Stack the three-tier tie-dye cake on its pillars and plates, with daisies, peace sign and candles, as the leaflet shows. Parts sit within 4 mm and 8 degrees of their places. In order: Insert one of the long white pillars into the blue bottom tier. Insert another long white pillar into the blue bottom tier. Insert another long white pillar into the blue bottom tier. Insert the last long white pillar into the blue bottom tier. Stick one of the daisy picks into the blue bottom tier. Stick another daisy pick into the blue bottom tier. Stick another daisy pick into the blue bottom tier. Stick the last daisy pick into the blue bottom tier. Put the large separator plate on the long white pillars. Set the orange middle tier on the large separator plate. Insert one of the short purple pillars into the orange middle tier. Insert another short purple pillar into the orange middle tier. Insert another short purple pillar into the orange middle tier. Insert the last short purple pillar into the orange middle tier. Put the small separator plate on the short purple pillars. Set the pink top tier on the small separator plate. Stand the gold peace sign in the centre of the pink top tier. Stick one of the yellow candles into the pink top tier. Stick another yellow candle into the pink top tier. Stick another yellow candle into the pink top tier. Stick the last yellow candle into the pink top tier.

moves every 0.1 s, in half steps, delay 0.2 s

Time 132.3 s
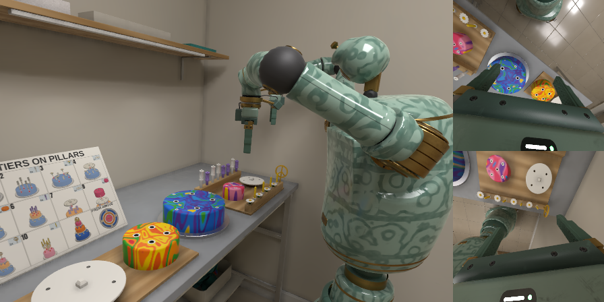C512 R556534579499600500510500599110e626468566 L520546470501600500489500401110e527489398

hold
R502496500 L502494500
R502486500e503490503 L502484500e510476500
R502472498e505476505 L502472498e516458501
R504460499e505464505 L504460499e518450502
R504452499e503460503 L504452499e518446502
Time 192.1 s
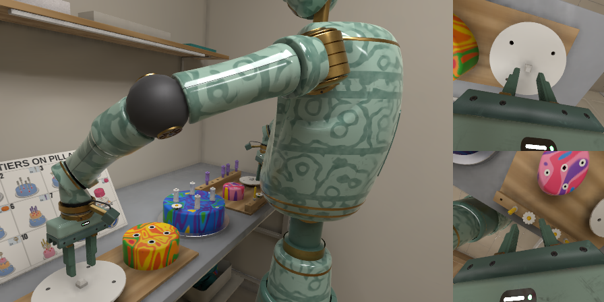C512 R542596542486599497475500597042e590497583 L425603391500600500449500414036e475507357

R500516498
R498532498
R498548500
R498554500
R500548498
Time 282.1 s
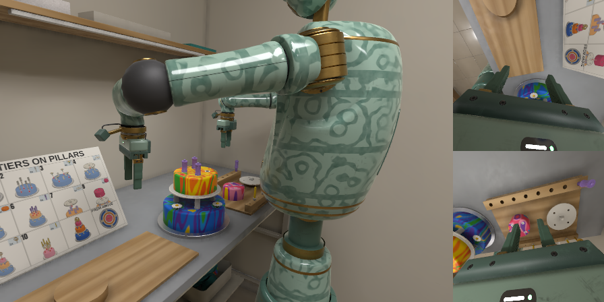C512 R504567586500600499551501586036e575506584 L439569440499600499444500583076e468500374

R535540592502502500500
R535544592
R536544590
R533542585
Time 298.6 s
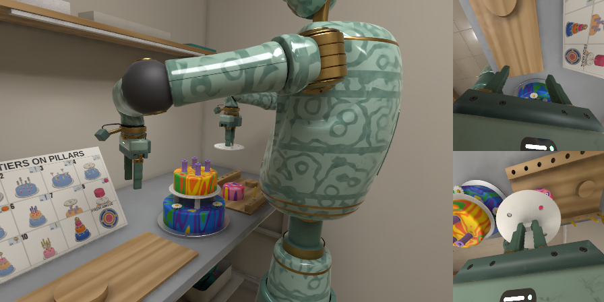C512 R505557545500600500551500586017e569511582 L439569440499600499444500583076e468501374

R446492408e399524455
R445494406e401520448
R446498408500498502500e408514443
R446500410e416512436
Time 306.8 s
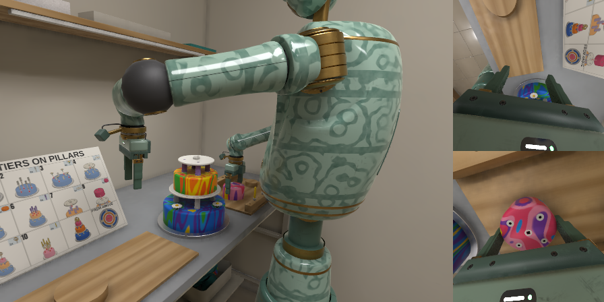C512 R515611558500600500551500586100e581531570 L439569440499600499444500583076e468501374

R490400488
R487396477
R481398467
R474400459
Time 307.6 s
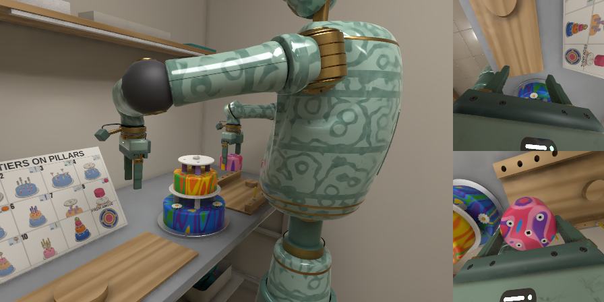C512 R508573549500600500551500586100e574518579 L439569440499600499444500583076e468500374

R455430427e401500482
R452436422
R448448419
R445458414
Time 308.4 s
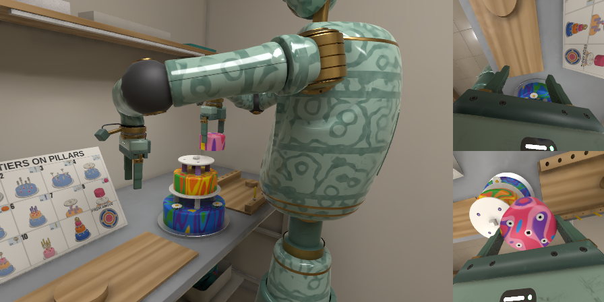C512 R488548516501600500551499586100e532513569 L439569440499600499444500583076e468501374

R467510444
R481512465
R491506484
hold
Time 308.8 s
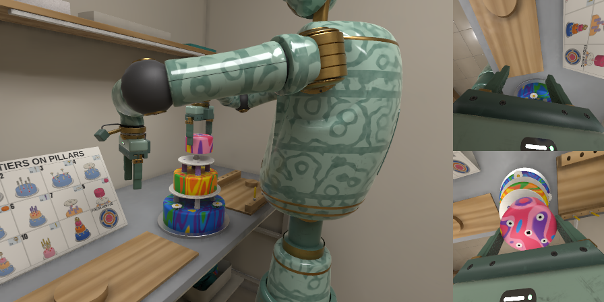C512 R477548500501600500551499586100e518511557 L439569440499600499444500583076e468501374

hold
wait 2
R502500500
R502504500500500502500
R502508500
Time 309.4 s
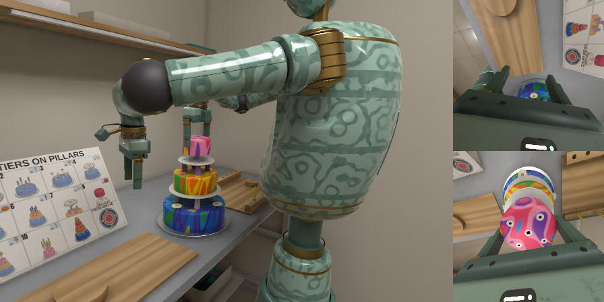C512 R476549498500600500551500586100e516512555 L439569440499600499444500583076e468501374

R502508500
R502508500
R502510500
R502510498
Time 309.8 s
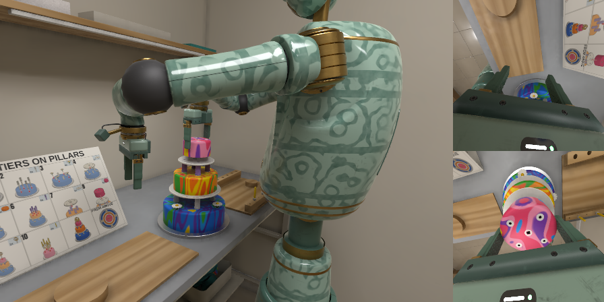C512 R476551498500600500551501586100e517514555 L439569440499600499444500583076e468501374

R500510498
R500510500e505516495
R500508500
R502508500
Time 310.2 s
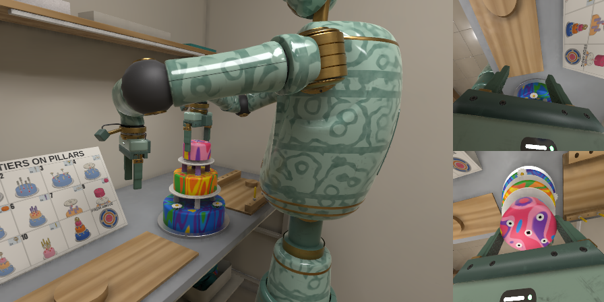C512 R476553498500600500551501586100e518515554 L439569440499600499444500583076e468501374

hold
hold
R500500500
hold
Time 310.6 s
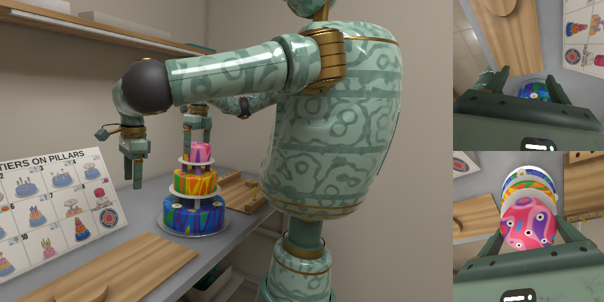C512 R476555498500600500551500586100e519518554 L439569440499600499444500583076e468501374

R500502500500500502510
hold
hold
hold
R502496498
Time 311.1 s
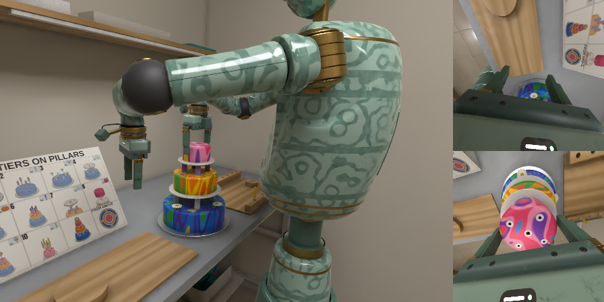C512 R476555498499600500551501586110e519518554 L439569440499600499444500583076e468501374

R502488498
R502476500
R500466500
R502460502
R510444512500500498500
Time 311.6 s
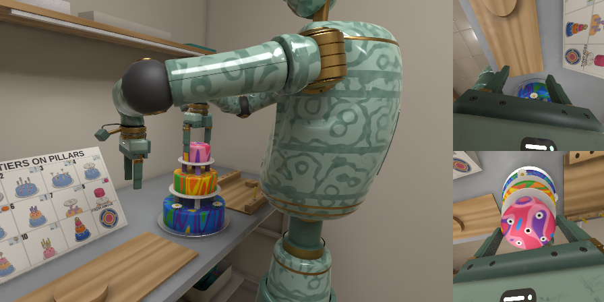C512 R476553498499600499551501586110e518516555 L439569440499600499444500583076e468501374

R521434525e501446531
R536440549e527456547
R548454570e550464562
R553474583e569478566
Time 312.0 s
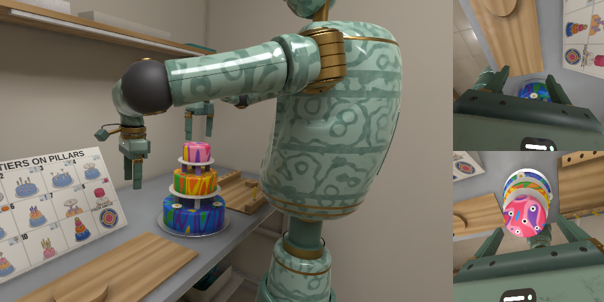C512 R478541501499600500551501586110e517506559 L439569440499600499444500583076e468501374

R552490589e580490563
R550504591e590500557
R546518590e594508547
R546528590e600512540
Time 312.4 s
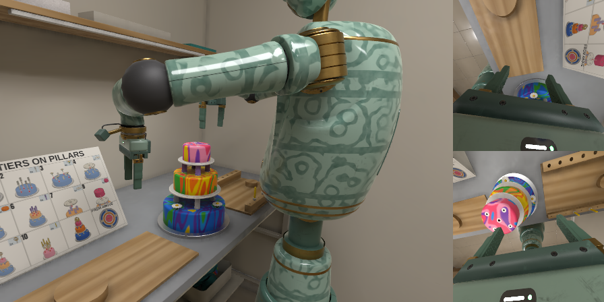C512 R489534518499600499551501586110e532501573 L439569440499600499444500583076e468501374

R549536586e603512533
R552542581
R555546576
R558546570
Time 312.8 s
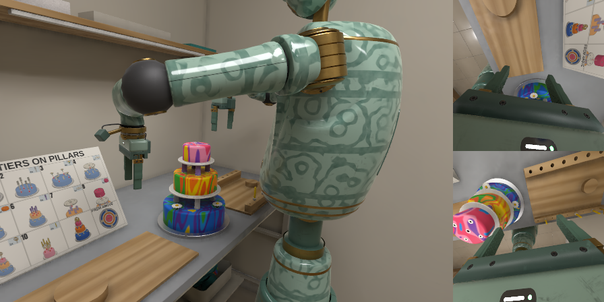C512 R499540537499600499551501586110e554504582 L439569440499600499444500583076e468501374

R563546567
R568544564
R570544563
R573542559
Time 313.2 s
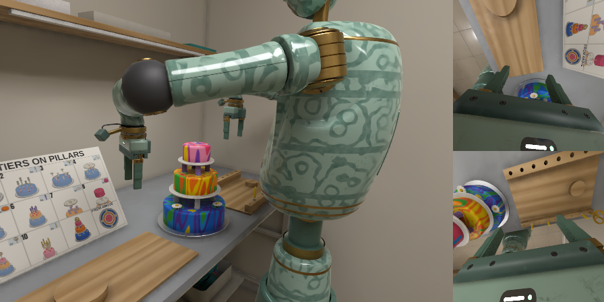C512 R512551553500600499551501586110e577497586 L439569440499600499444500583076e468501374

R575540558
R576540556500500500500
R578540554
R579538552
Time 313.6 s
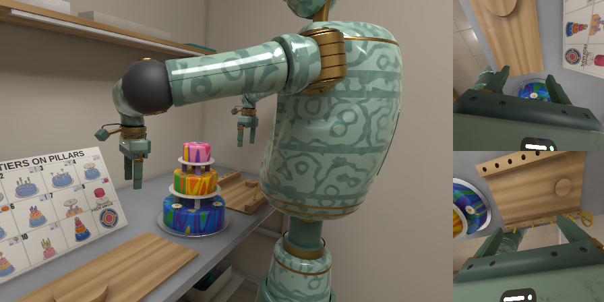C512 R528560566500600500551500586110e591476585 L439569440499600499444500583076e468501374

R581538553e526466483
R579538552
R579538552
R581538551500500498500
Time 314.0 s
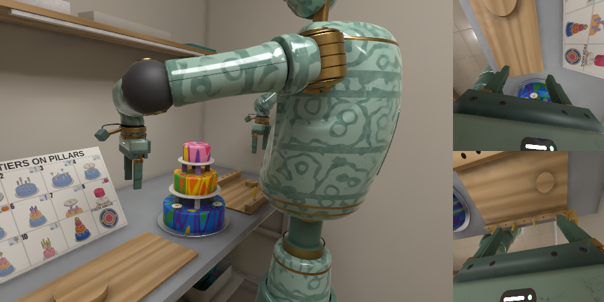C512 R545569578500600500551500586110e597464581 L439569440499600499444500583076e468501374

R581536549
R580536548
R572532545
R552526532
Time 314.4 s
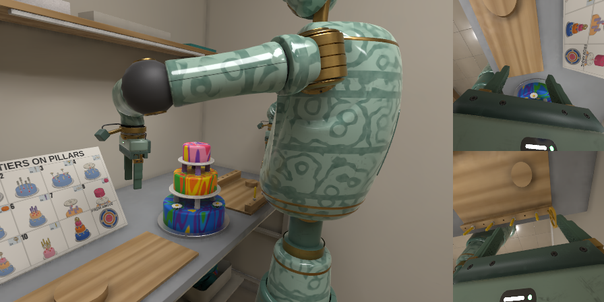C512 R563578589500600500551500586110e599462579 L439569440499600499444500583076e468501374

R533518519
R516510510
hold
hold
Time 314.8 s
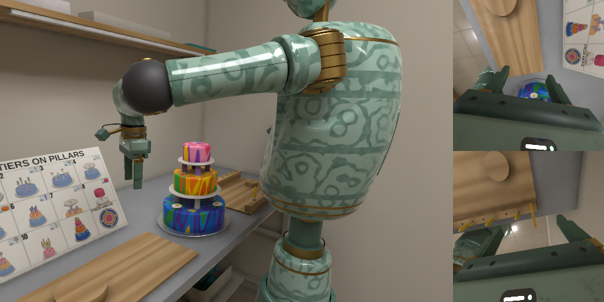C512 R574584597500600500551500586110e600464579 L439569440499600499444500583076e468501374

hold
R502512502500500500460
R503526505500500500460
R501538504500500500460
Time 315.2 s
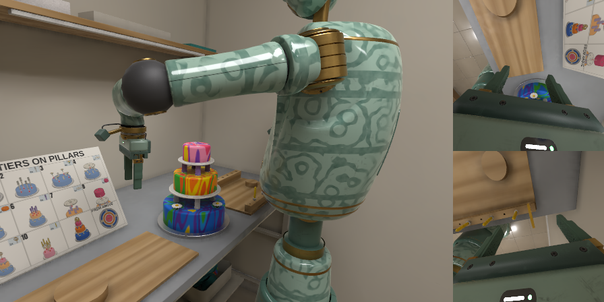C512 R575584597500600500551500586110e600464580 L439569440499600499444500583076e468501374

R502542502500500500460
R502538500500500500468
R502528500
R500514500
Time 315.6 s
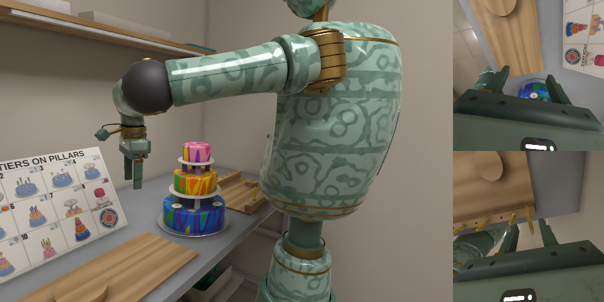C512 R575592598500600500551500586029e598471582 L439569440499600499444500583076e468501374

hold
hold
hold
R502500500500500500476
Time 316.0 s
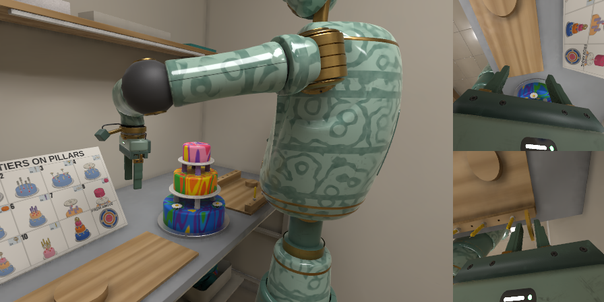C512 R575596598500600500551500586024e597474583 L439569440499600499444500583076e468501374

hold
hold
hold
Re509502498
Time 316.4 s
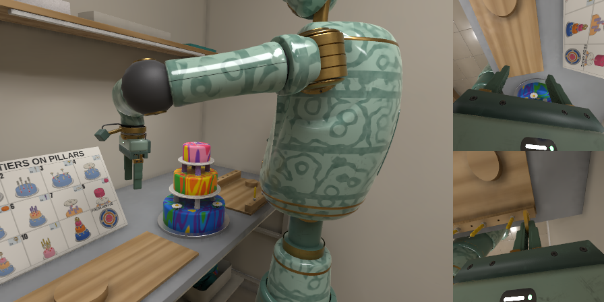C512 R575596598500600500551500586005e597474583 L439569440499600499444500583076e468501374

R500498500e513506497
Re515504495
R500498500502500500500e522508493
Re522510493
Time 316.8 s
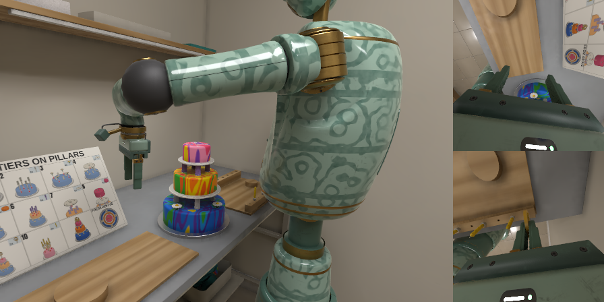C512 R575596598500600499551500586005e598475582 L439569440499600499444500583076e468500374

R498498502e515510495
Re518508494
Re518512494
R500490502e525504489
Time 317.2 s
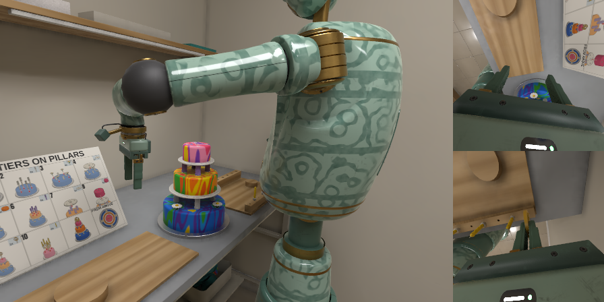C512 R576596598500600500552500586005e602476581 L439569440499600499444500583076e468501374

R500470502e528488486
R500450502e533474481
R500434500e538468476
R497422497500496500500
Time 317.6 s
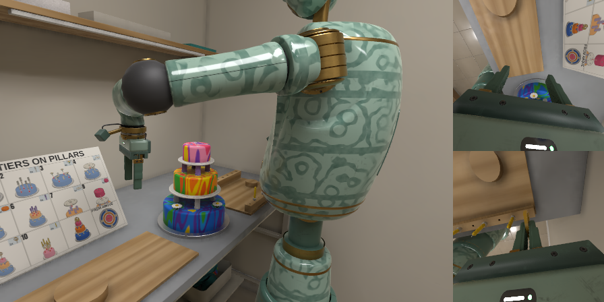C512 R575593598500600500552500586005e608477579 L439569440499600499444500583076e468501374

R488414491500490500500
R476412480500484500500
R458416468500476500500
R445424459498470500500
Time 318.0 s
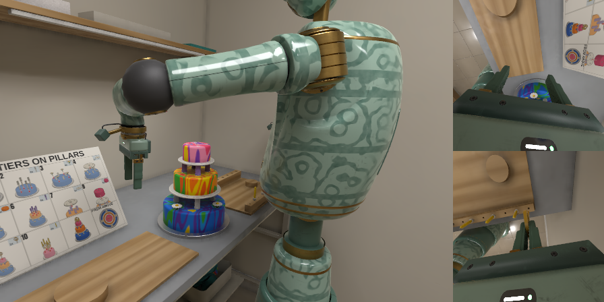C512 R574576598500600500549500587005e616468573 L439569440499600499444500583076e468500374

R434432455498468500500
R426440453498468500500e488498508
R422444454498468500500
R420444456500470500500
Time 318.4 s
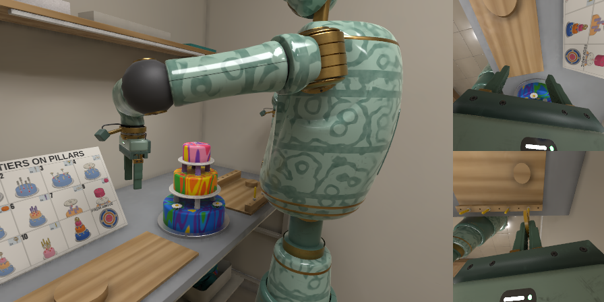C512 R563559590500600500530500595005e617462569 L439569440499600499444500583076e468500374

R419444458500470500500
R419444458498468500500
R419444458498468500500
R422444454500468502500
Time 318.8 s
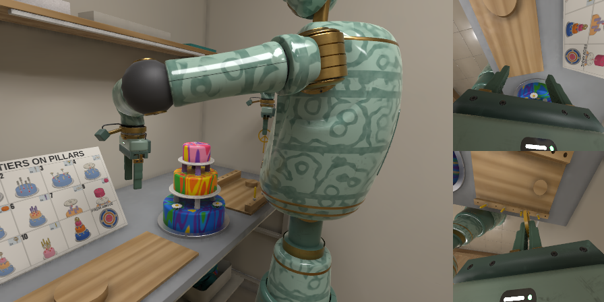C512 R546547581500600501507499600005e612463574 L439569440499600499444500583076e468501374

R424448446498470502500
R425452439498470500500
R429456431498468500500
R432462426498468500500
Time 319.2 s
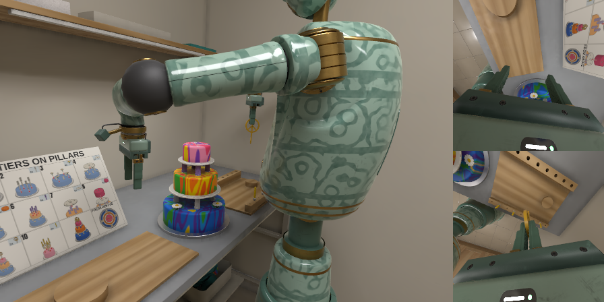C512 R529535571500600500483500599005e600470581 L439569440499600499444500583076e468501374

R434468420500470500500e374594515
R435474416500470500500
R435476412500468500500e369528490
R440482411500468500500e379500482
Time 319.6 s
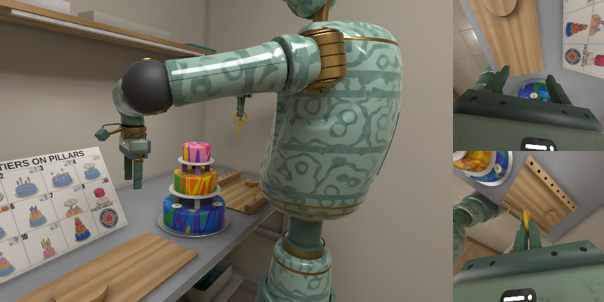C512 R515526556500600500461500592005e577490587 L439569440499600499444500583076e468501374

R441484413500468502500e393480476
R444486412498468502500e398474469
R444490410498468502500e402476462
R444494410498468502500e404482452
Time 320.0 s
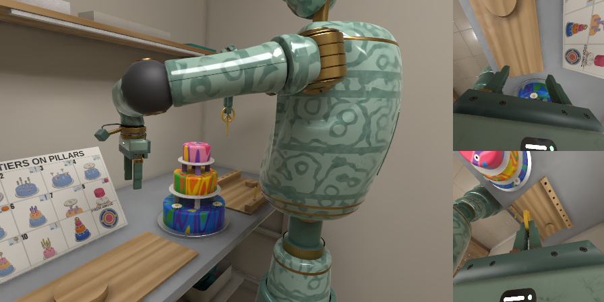C512 R501522537500600501440499580005e550491583 L439569440499600499444500583076e468501374

R444498408498468502500
R446500410498470502500
R449502413498474502500
R457506427498480502500
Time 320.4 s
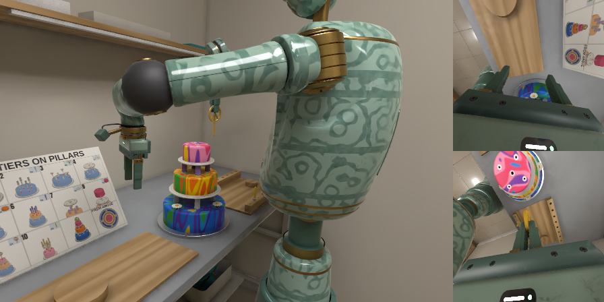C512 R488521518500600501423500563005e529486573 L439569440499600499444500583076e468501374

R469508446e458518456
R483508467498496502500
R495504487
R501500496498500500500
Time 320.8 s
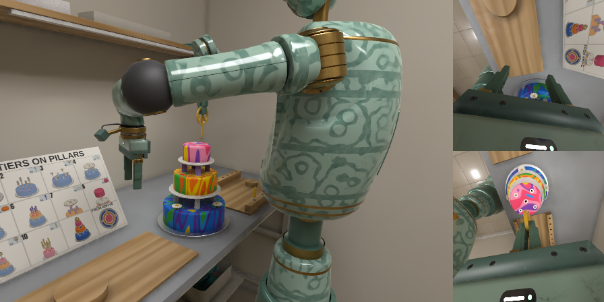C512 R479522503500600501414500552005e515488561 L439569440499600499444500583076e468501374

hold
hold
R500502498
R499504496
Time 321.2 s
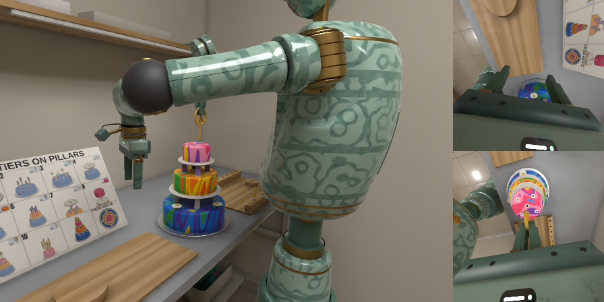C512 R478522501500600500414500551005e514489559 L439569440499600499444500583076e468501374

R498504491502500498500
R498504491
R498504491
R498506491
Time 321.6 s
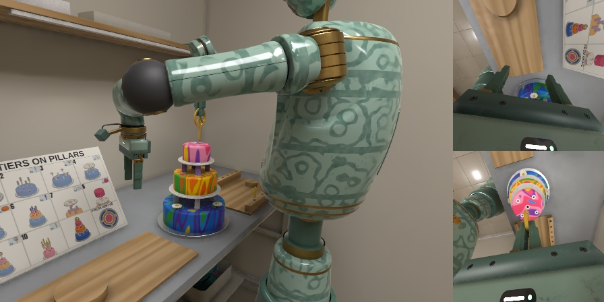C512 R477523500501600501414500551005e513489558 L439569440499600499444500583076e468501374

R498506491502500500500
R498504491
R498504491
R497504493500500498500
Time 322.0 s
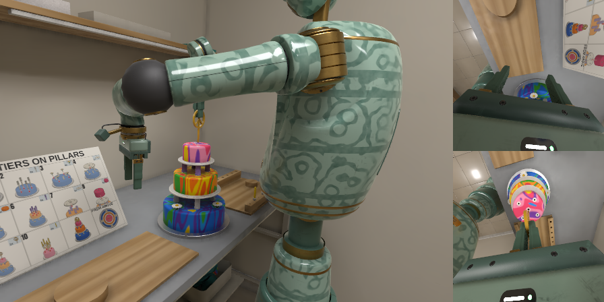C512 R476524498501600502414500551005e511489556 L439569440499600499444500583076e468501374

R498506498
R500504500
R502506500
R500500500
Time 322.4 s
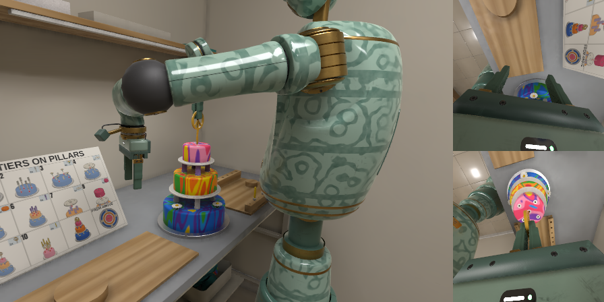C512 R476525497502600502414500551005e510490555 L439569440499600499444500583076e468501374

hold
hold
hold
hold
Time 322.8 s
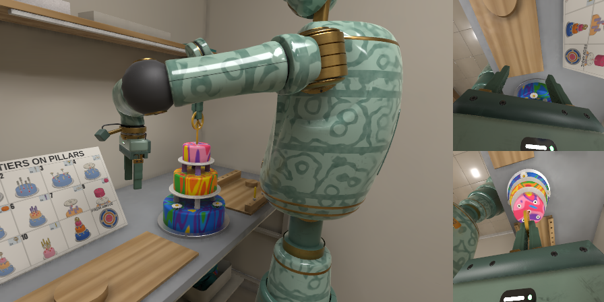C512 R476525497502600502414500551005e510490555 L439569440499600499444500583076e468501374

hold
R502498500
R502494500
hold
R504496501
R504500501
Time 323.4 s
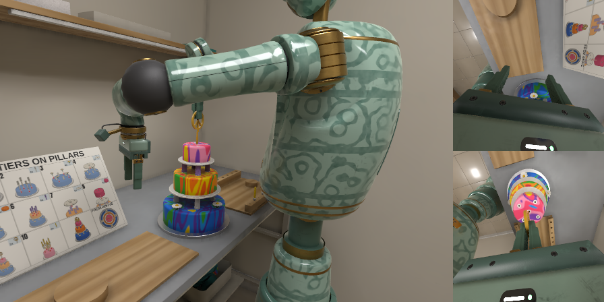C512 R476525497502600502414500551005e510489555 L439569440499600499444500583076e468501374

R504504501
R502504500
R500504500
R500506498
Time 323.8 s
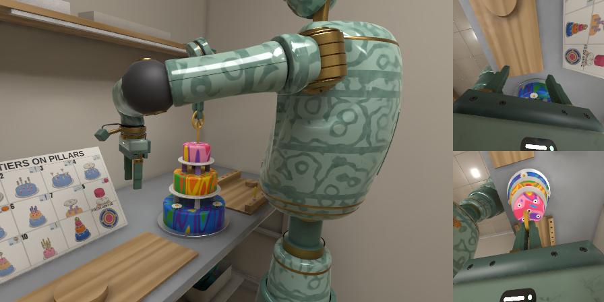C512 R476525497502600502414500551005e511489556 L439569440499600499444500583076e468501374

R502508498
R500500500
hold
R500500500
